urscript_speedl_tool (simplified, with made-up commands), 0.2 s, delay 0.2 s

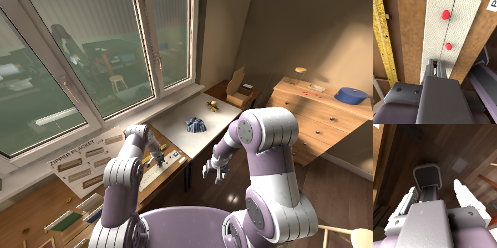R 150 665 292, 0 100 0, 100 0 1, 94. L -198 859 455, 0 100 0, 72 0 -69, 10. Base. Camera 904, 0 69 72, 100 0 0

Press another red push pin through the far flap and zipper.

right: speedl(in_tool([-0.002, 0.000, -0.001, 0.00, 0.00, 0.00]), a=5)
right: rq_move(0)
left: speedl(in_tool([-0.001, 0.001, 0.001, 0.00, 0.00, 0.00]), a=5)
left: rq_move(255)
set_base([0.000, 0.000, 0.00])
